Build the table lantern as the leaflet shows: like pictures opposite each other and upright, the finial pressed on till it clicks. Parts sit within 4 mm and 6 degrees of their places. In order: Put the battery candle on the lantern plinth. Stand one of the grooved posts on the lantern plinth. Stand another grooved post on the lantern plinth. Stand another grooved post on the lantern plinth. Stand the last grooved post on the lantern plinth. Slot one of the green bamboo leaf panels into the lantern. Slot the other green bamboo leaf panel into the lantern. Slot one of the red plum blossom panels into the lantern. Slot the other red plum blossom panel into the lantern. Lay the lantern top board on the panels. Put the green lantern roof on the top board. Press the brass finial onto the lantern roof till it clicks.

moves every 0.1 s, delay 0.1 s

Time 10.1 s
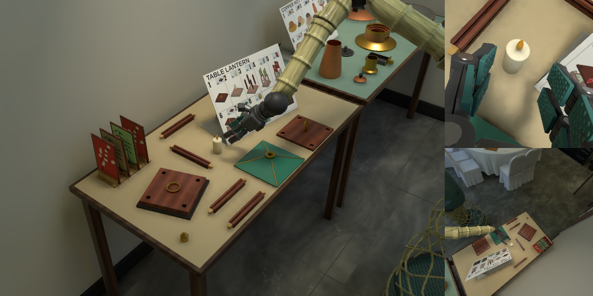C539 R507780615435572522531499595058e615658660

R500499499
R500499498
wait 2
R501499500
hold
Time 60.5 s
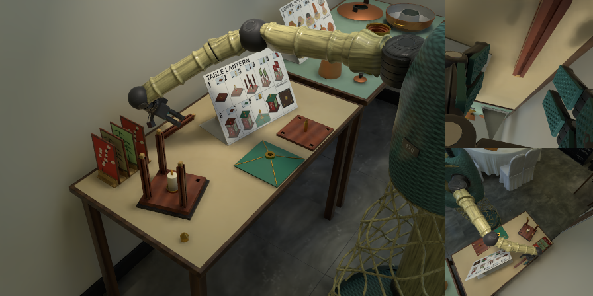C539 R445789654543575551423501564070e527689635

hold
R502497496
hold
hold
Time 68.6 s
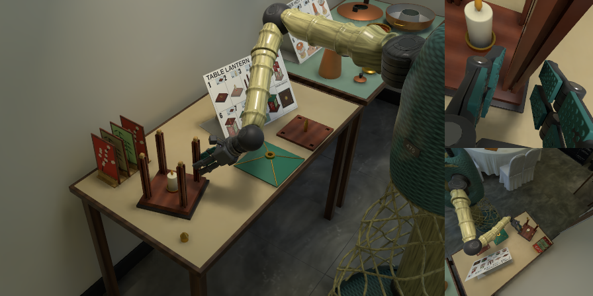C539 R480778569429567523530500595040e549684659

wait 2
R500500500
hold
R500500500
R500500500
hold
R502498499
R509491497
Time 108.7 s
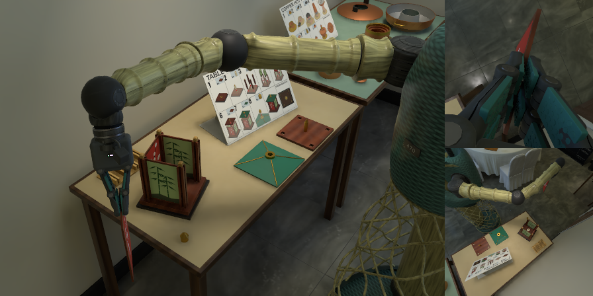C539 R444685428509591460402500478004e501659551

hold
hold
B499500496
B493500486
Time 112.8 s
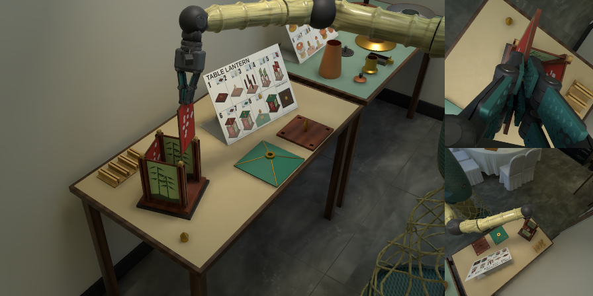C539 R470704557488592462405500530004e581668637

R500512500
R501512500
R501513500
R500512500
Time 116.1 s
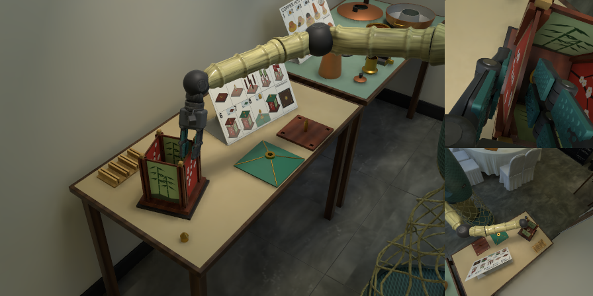C539 R470753557488591461405500530028e583692637

R499470500500504500540e502488505
R499471499499508501540e503492507
R495476499496517502539e505491512
R491481501494527503500e509492517
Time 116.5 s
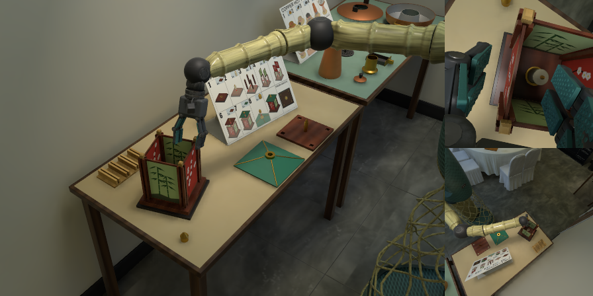C539 R469741557481590461410500544082e584687640

R488483502493533504500e507493515
R485484502493535506500e507491513
R482488502495535507500e504492507
R481491502496534508500
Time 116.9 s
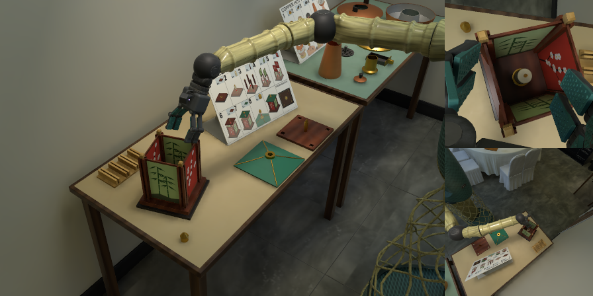C539 R463735558456584470443500582086e586684645

R482494501497532508500
R482496502497529507500
R485501502499522505500
R487504502500514504500
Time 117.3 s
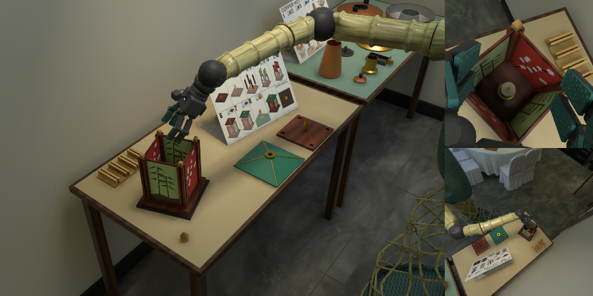C539 R455734559439578490484500599086e584681641

hold
R498502500500502501500
hold
hold
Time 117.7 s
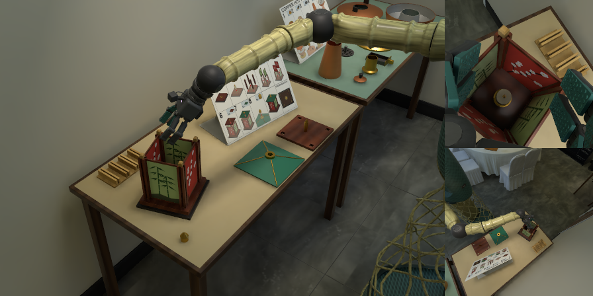C539 R453734559437577492488501599086e583682640

hold
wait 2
R500501500
hold
hold
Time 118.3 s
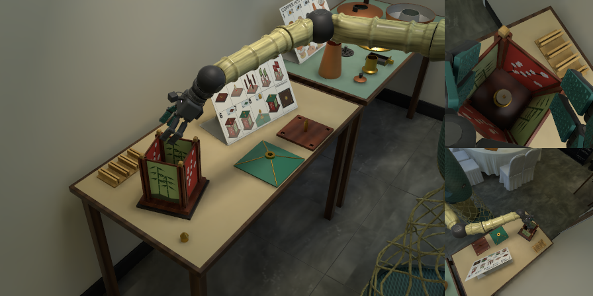C539 R453735559437577492487500599086e583682639

R501499500
hold
R504496502500500500484
R510489507
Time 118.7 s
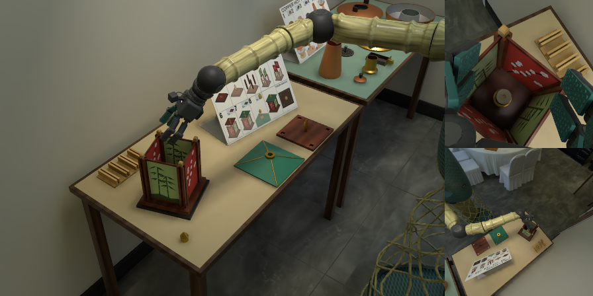C539 R454734560437577492487500599086e583682640

R520485517
R531486529500501500500e522494536
R539492538500502499500e530497544
R542499541500503499500e534499545
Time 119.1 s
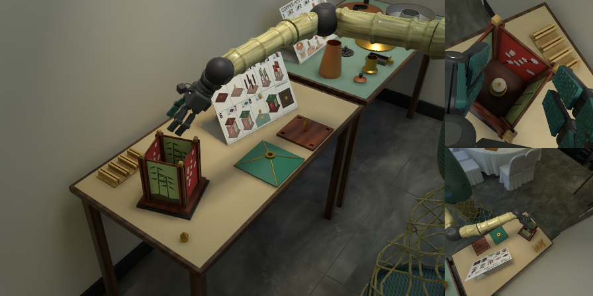C539 R466729571437577493489500599070e593679655

R543503541500503499500e536501543
R544506539500504499500e538502541
R545508539500504499500e539501539
R545510539500504500500e540502536
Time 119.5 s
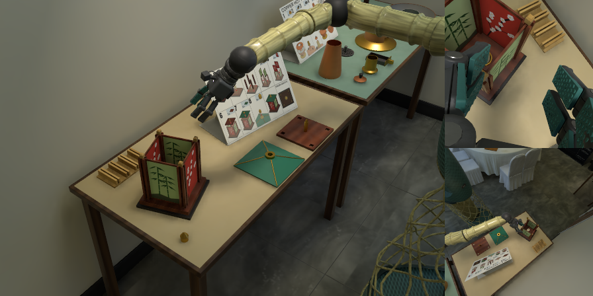C539 R483730586437577496494500600070e609679673

R545511538500504499500e542505534
R546511536500504499500
R547514535500504499500
R547514535500505499500
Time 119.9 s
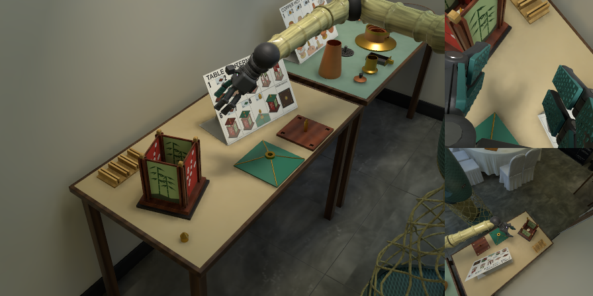C539 R503735603436577500500500600070e628681687

R547515534500505499500
R548516532501504500500
R549517531501504500500e550504522
R549517531500504499500e552504520
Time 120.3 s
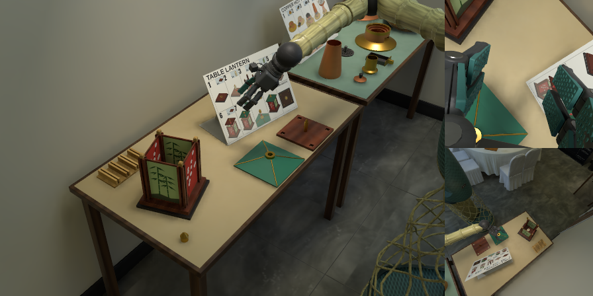C539 R523741617436577504506500600070e649682698

R549517530500504499500
R549519528500504499500
R549520526500504499500
R549520526500505500500
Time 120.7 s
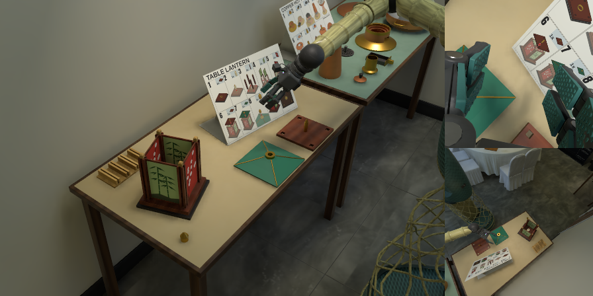C539 R545749630437577508512500599070e672681704

R550522525500504500500
R550523523500504499500
R550524522500504499500
R549526520500503500500
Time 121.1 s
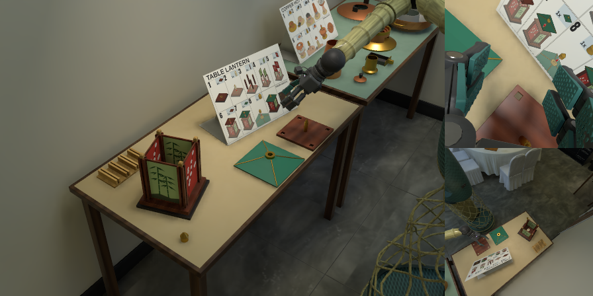C539 R569760642438577512520500598070e694678707

R547528518
R544533516500501499500
R534533513
R519528508
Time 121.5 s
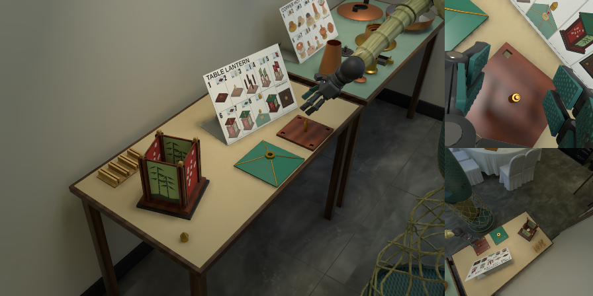C539 R586772649438577514521500598070e709676707

R508520504
R502509501
hold
R500499499
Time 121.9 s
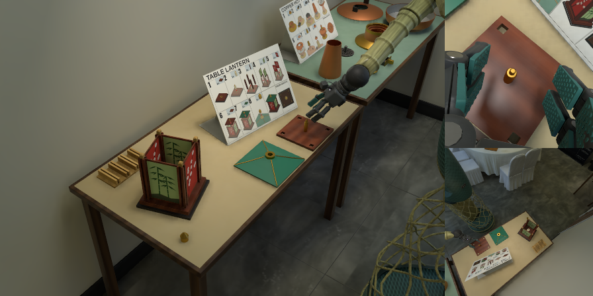C539 R589779650438578513521500598070e709676707

hold
hold
hold
R499499499
hold
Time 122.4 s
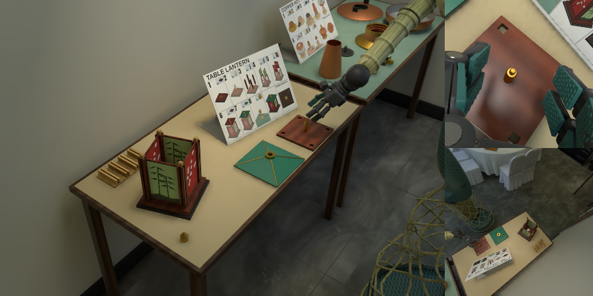C539 R589779650438578514521500598070e709676707

hold
hold
R495510499500500500478
R491522499
R488531499501500501500
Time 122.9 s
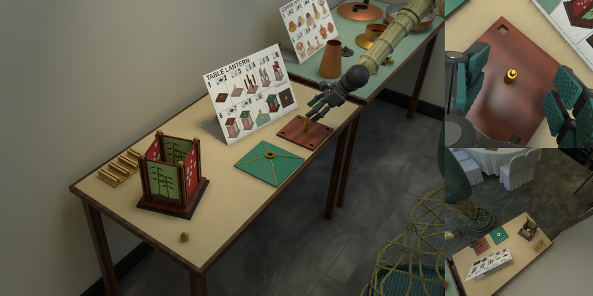C539 R588782650438578513521500598066e704678707

R489533499
R493527500e482514499
R496520501
R499511500
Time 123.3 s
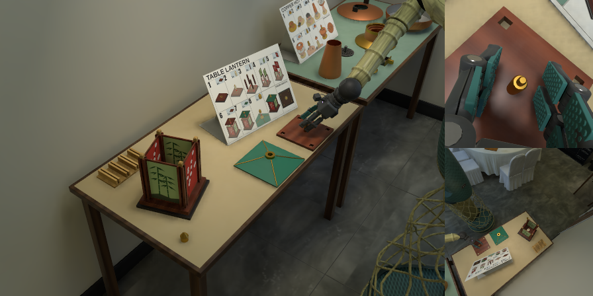C539 R584795650438577514521500598048e695684707

hold
hold
R501499499500500500460
R500499499500500500460
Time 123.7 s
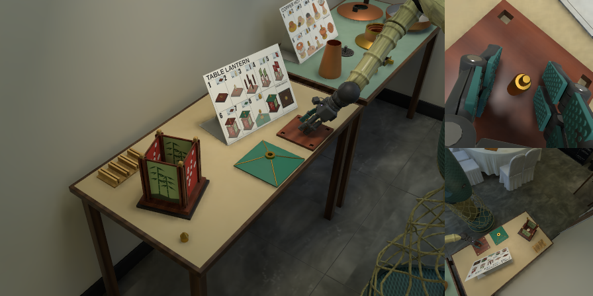C539 R583796650438577514521500598048e695684707

R500500499500500500460
R500500499500500500476
hold
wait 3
R499487498
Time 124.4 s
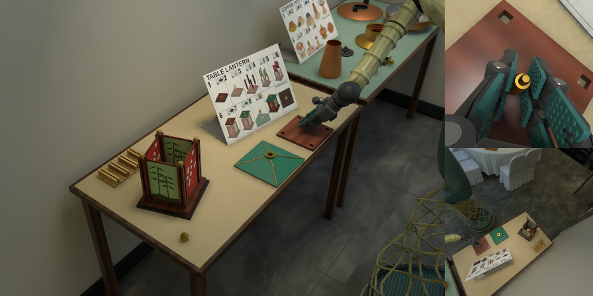C539 R583796650438577514521500598016e695684707

R495472496
R483459489500499500500
R473453481500498500500
R465453475500498500500
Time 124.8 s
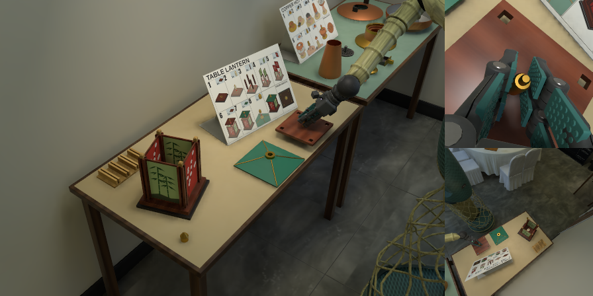C539 R579784647438577513520500598016e695681707

R461456472500497500500
R458460470500496501500
R457462470500496501500
R457464469500496500500e457505493
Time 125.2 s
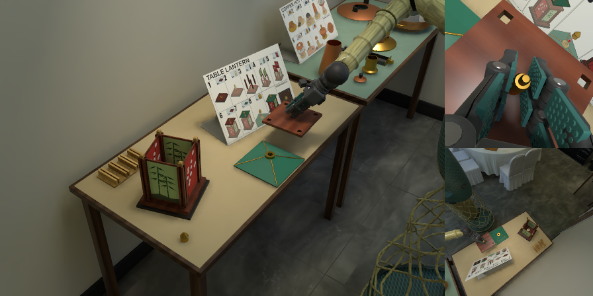C539 R562766635437577510516500599016e680682706

R456465468500496500500e454503491
R455467468500495501500e453501489
R455467468500495501500e452496487
R455470467500496501500e450496484
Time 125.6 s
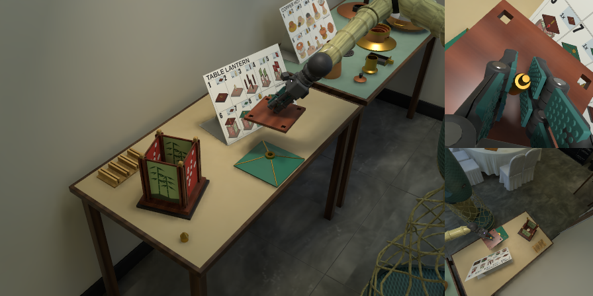C539 R542751622437578506509500600016e659682701

R454471466500496501500e450495482
R453473466500496501500e451496480
R453474466500496501500e451494477
R453476465500495501500e452493475
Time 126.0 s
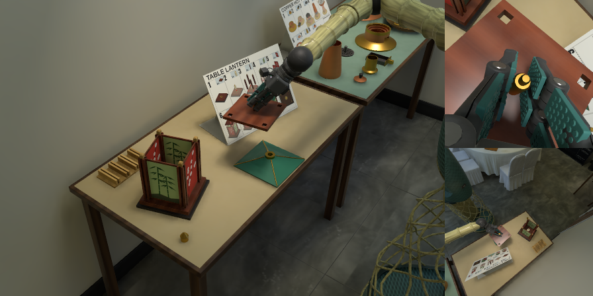C539 R522740607437577502503500600016e637680692

R452477465500495501500e454495473
R452479465500496500500
R452480465500496501500
R451483465501496501500
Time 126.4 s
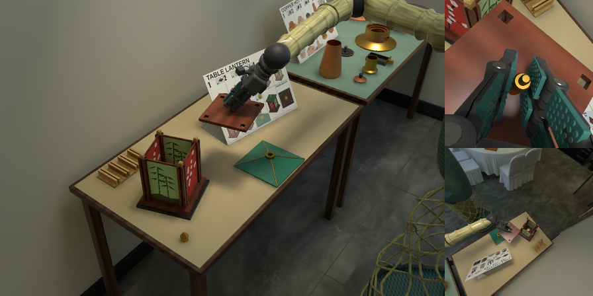C539 R501730592437578498496500600016e617677679

R451485465500496501500
R450487464500496501500e459498461
R450490464500496501500e461501458
R450494464500497501500e461501455
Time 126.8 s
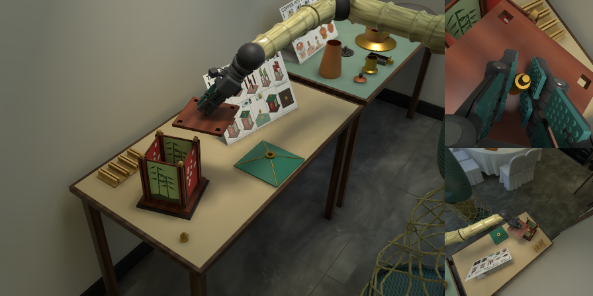C539 R479725577437578494490500599016e598676662

R450498465500498501500e464500453
R455510467e468508454
R461515473
R477524484
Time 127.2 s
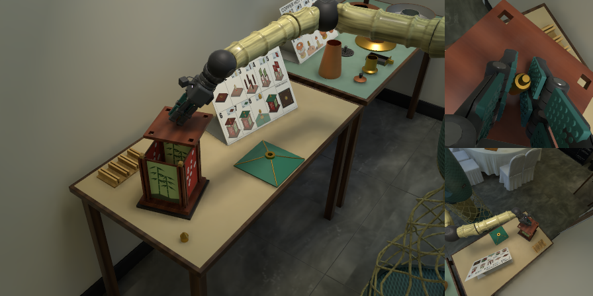C539 R457727562438578492487500599016e584677642

R491521495
R499514501
R501504501
hold
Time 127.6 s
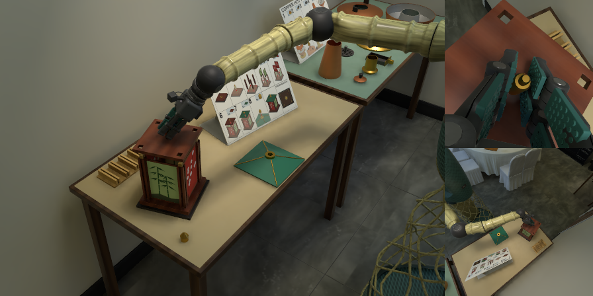C539 R453734559437577492487500599016e582680639

hold
hold
R501499501
R502499502
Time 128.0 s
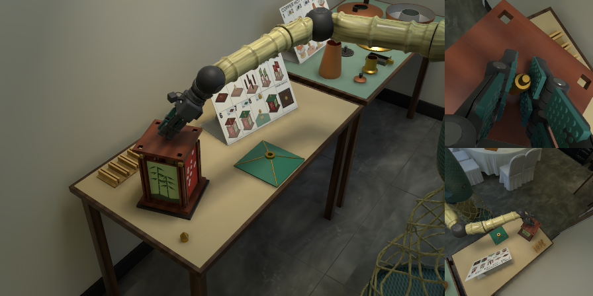C539 R453734559437577492487500599016e582680639

hold
hold
hold
R501505499501500500500
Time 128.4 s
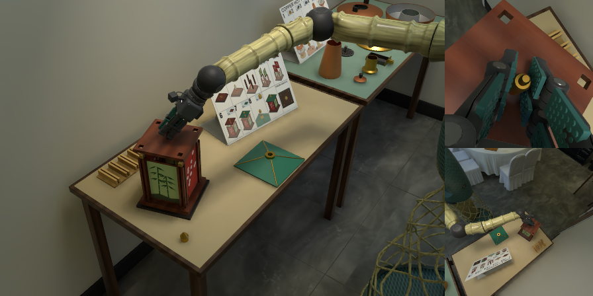C539 R453734559437577492487500599016e583680640

R500512499
R500514499
R500512499
R501510499
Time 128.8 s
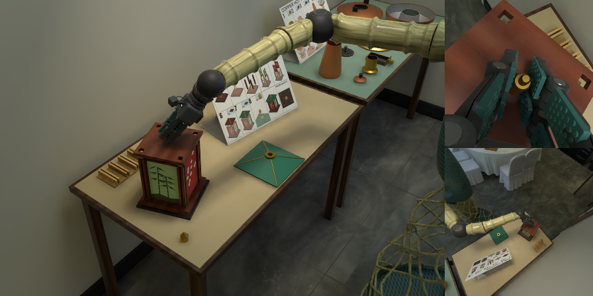C539 R453739559437577493487499599016e582683639

R501508500
R501505500
hold
hold
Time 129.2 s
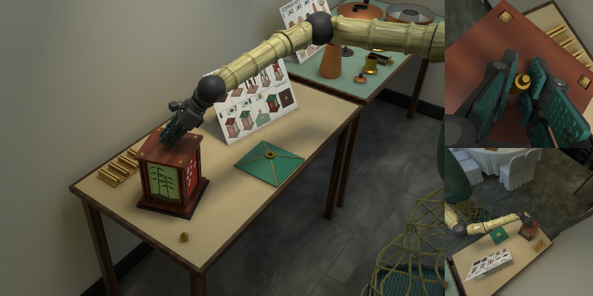C539 R453743559437577493487499599016e582684639

R500499500501500500500
hold
R500500499500500500534
hold
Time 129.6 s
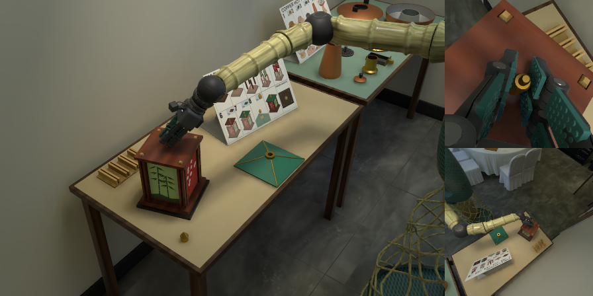C539 R453743559437577493487499599016e582684639

hold
hold
hold
hold
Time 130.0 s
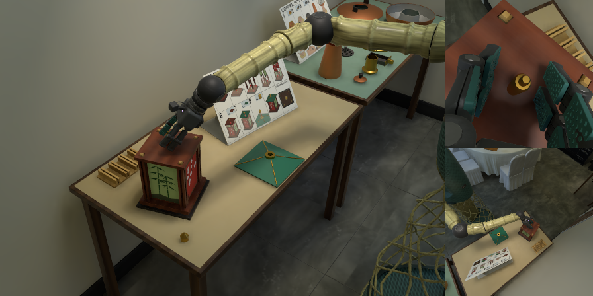C539 R453743559437577493487499599050e582684638

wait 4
R500499499
hold
hold
hold
R503488500
R508475500501500500520
R519464498
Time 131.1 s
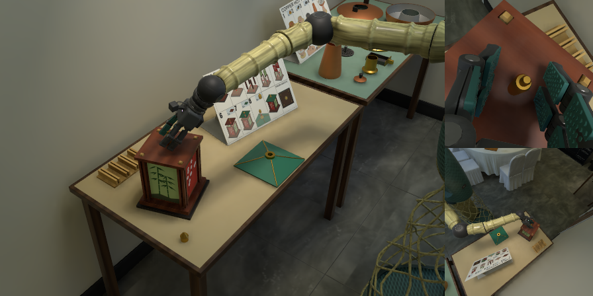C539 R454739559437577493488499599050e583681640

R530463496500501500500e511484520
R542471495499503500500e515488525
R552484496499504500500e517492526
R557494497500505500500e517496525
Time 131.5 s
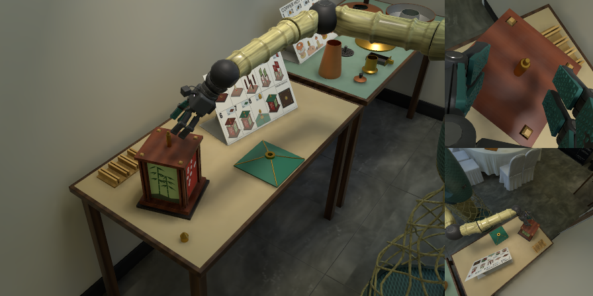C539 R469726558436577495490499600070e589675650

R559504500500506499500
R558512504500506499500
R556516508500506500500
R554520512500506500500e520510523
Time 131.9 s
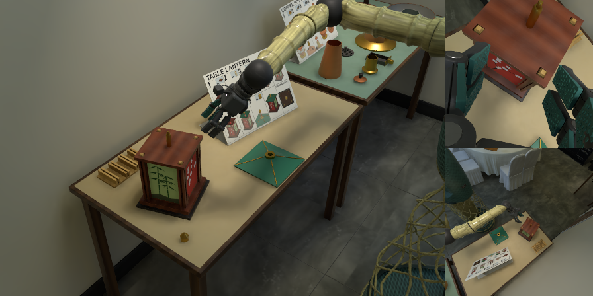C539 R494728559435576500499499600070e597676661

R552523516500506499500e522514524
R550527520500506499500
R548529523500506499500
R545530526500506499500
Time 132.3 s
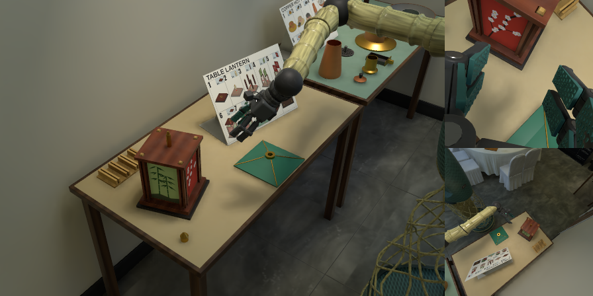C539 R516738566435576505507499600070e608681672

R542532529500506500500
R538533533500506500500e533518525
R535535535500506499500
R530536536500505499500
